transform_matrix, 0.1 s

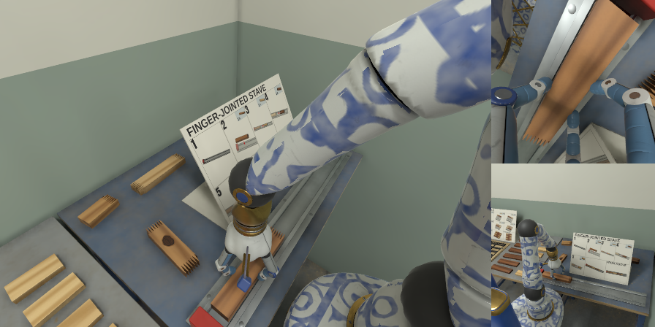R 346 63 46, -1 0 -100, 100 9 -1, 52, tips 0 -38 147, 27 16 146, -28 16 146. Base. Camera 200 269 556, 47 -59 -66, -76 -65 5
matrix: -0.095 0.995 -0.010 0.346 0.996 0.095 0.004 0.063 0.005 -0.010 -1.000 0.046; gripper: 0.052; thumb: 0.000 -0.038 0.147; index: 0.027 0.016 0.146; middle: -0.028 0.016 0.146
base: 0.000 0.000 0.000

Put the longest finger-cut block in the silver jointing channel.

matrix: -0.094 0.995 -0.009 0.346 0.996 0.094 0.004 0.065 0.005 -0.009 -1.000 0.039; gripper: 0.037; thumb: 0.000 -0.028 0.144; index: 0.026 0.010 0.145; middle: -0.026 0.010 0.145
